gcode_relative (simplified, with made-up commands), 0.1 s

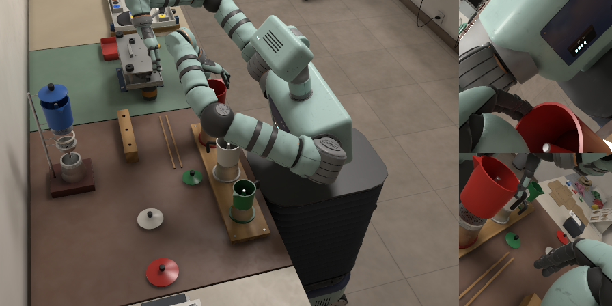R 471 -327 258, 0 0 -100, -8 100 0, 81, tips 13 -8 104, 18 86 105, 3 87 105. L 310 -173 232, 0 0 -100, 100 8 0, 81, tips 12 9 104, 17 -87 105, 3 -86 105. Base. Camera 646 1019 1177, -23 -67 -70, -96 28 4

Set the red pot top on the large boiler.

T2 G91 G1 X0.0 Y-0.4 Z-0.2 A0.0 B0.0 C0.0 S67.7
